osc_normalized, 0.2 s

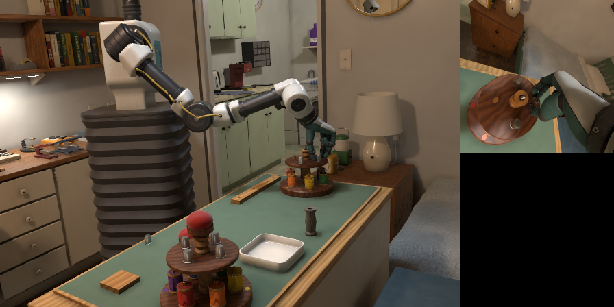R 626 -166 130, 0 1 -100, 78 63 0, 26, tips 15 27 124, 24 68 126, 7 67 125, -10 39 64, -22 39 59. Base. Camera 485 -1511 479, -11 97 -24, 99 9 -7

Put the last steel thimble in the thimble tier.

[0.000, 0.000, 0.000, 0.000, 0.000, 0.000, 0.48, 0.000, 0.000, 0.000, 0.001, -0.008, -0.007, 0.000, 0.000, 0.000, 0.000, 0.006, 0.003, 0.000, 0.000, 0.000, 0.000, 0.000, 0.000]
